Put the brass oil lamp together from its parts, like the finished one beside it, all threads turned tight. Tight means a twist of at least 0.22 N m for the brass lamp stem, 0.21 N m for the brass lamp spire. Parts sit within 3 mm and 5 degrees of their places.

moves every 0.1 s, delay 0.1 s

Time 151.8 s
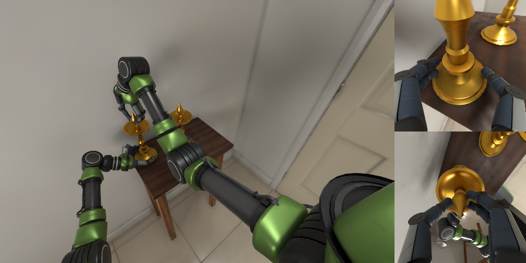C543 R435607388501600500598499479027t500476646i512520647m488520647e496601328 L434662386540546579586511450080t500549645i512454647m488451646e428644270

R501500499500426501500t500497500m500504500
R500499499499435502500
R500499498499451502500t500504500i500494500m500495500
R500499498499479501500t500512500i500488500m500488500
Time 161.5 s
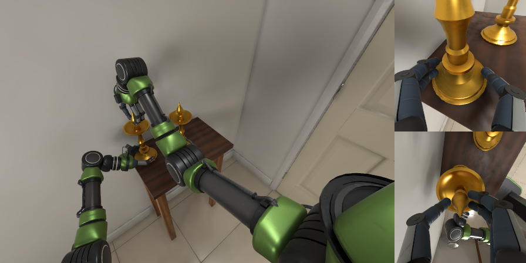C543 R434608388500600500586500449033t500473645i512523646m488523647e494603326 L434662386540546579586511450080t500549645i512454647m488451646e428644270

R501500500500487500500i500502500
R501500499500472500500
R501500499500453500500i500501500
R501499499500440500500
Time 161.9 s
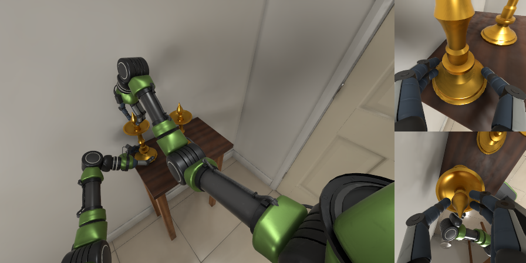C543 R435608388501600500595499469035t500473645i512525646m488525647e495602328 L434662386540546579586511450080t500549645i512454647m488451646e428644270

R500499499500438501500
R500499499500445501500t500504500i500496500m500495500
R500499499500463501500t500512500i500488500m500488500
R500499499500482501500t500512500m500488500
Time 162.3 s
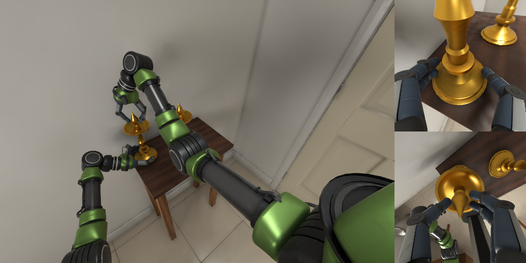C543 R434608387500600501596499528027t500477646i512521647m488521647e496594332 L434662386540546579586511450080t500549645i512454647m488451646e428644270

R501499499499505500500t500501500i500498500m500499500
R501500500500526500500t500509496i500494497m500494497
R501500500500546500500t500519491i500487494m500487494
R501499500500561500500t500525487i500482492m500481491
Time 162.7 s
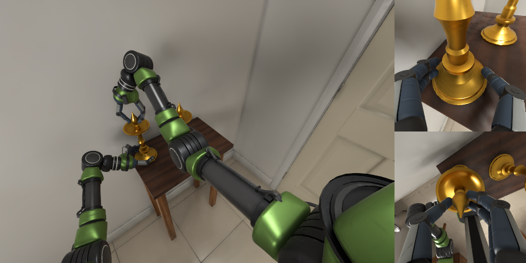C543 R434608388501600500599499513023t500479646i512519647m488519647e496596331 L434662386540546579586511450080t500549645i512454647m488451646e428644270

R501499500500562501500t500524488m500483492
R501498500501556501500t500526489i500481493m500481493
R502497500501538501500t500525489i500480492
R501497499501522501500i500481493
